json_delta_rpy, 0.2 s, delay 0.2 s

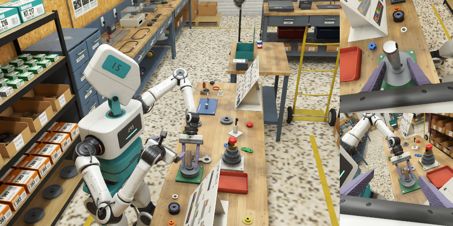R 384 -31 316, -15 86 -48, 93 -4 -37, 128. L 393 145 69, 18 -62 -76, -97 -26 -1, 60. Base. Camera 976 -1057 1203, -42 75 -51, 89 46 -7

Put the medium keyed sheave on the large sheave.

{"left": {"position": {"x": -3.8, "y": 14.3, "z": 10.7}}}
